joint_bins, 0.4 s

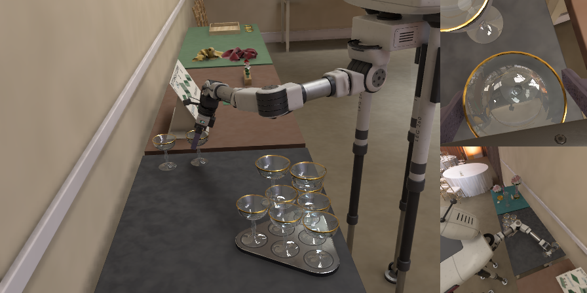R joints -10 87 98 93 113 72 -62, 746 -357 102, 33 -15 -93, -44 -90 -1, 110. Torso joints 663. Base. Camera 1163 1199 826, -28 -86 -43, -94 34 -6

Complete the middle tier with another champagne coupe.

128 128 128 128 128 128 128 197 128 128 128 128
